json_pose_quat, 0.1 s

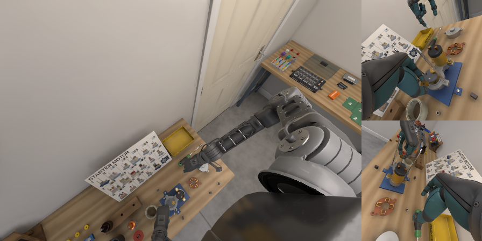R 219 -160 173, 0 0 -100, 46 89 0, 36, tips 15 12 125, 15 81 126, 6 44 74, -10 40 66. L 180 95 120, 4 -3 -100, -66 75 -5, 8, tips 15 -29 124, 16 -59 125, 7 -45 63, -10 -43 56. Base. Camera 200 -46 1026, 28 -32 -90, -75 -66 0
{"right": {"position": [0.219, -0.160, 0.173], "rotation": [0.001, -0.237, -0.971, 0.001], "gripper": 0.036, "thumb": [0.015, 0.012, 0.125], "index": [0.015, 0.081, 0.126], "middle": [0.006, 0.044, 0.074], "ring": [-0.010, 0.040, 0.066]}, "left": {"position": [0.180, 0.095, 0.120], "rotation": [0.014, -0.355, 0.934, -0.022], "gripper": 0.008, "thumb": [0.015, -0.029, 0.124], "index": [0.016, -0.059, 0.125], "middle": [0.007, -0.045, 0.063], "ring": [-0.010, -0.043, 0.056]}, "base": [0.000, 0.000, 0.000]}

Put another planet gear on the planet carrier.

{"right": {"gripper": 0.035, "thumb": [0.015, 0.011, 0.125], "middle": [0.007, 0.044, 0.074]}, "left": {"position": [0.183, 0.075, 0.119], "rotation": [0.014, -0.310, 0.950, -0.023], "gripper": 0.000, "thumb": [0.017, -0.045, 0.119], "index": [0.018, -0.045, 0.120], "middle": [0.007, -0.045, 0.062], "ring": [-0.010, -0.042, 0.056]}}
